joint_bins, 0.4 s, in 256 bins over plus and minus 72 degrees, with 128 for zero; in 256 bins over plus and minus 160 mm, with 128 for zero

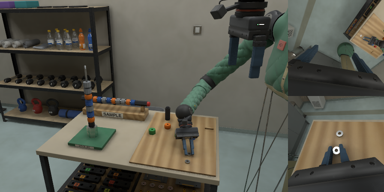R joints 29 35 -62 110 -113 53 -37, 582 43 805, 1 71 -71, 100 -1 0, 22. L joints 142 76 -124 122 108 -98 44, 574 445 1343, 0 0 -100, 0 -100 0, 110. Torso joints 811. Base. Camera 861 1014 1503, -6 -93 -37, -100 7 -2

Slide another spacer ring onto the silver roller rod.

128 128 128 129 128 129 129 28 128 128 128 128 128 128 128 255 128 128 128 128
